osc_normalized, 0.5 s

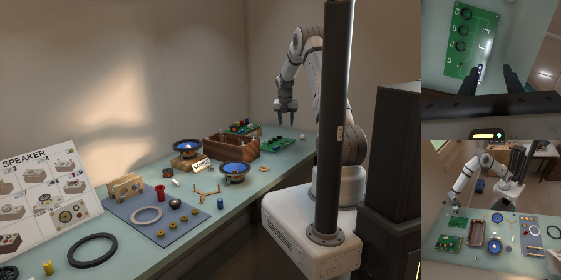R 682 -212 948, 18 -15 -97, -66 -75 -1, 44. Base. Camera -571 571 1394, 90 -27 -33, -31 -95 -8

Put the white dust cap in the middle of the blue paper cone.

[0.349, -0.649, -0.027, -0.073, -0.070, -0.164, 0.20, 0.000, 0.000, 0.000]
